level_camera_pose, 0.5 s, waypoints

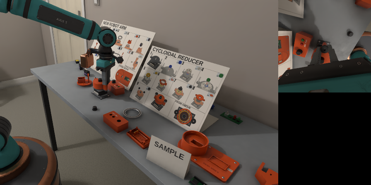R -145 409 911, -2 100 0, -33 -1 -94, 25. Camera 508, 2 45 89, 100 -5 0
R464602478498600500467499406025

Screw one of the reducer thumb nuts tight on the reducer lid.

R464602478499600500400499505000
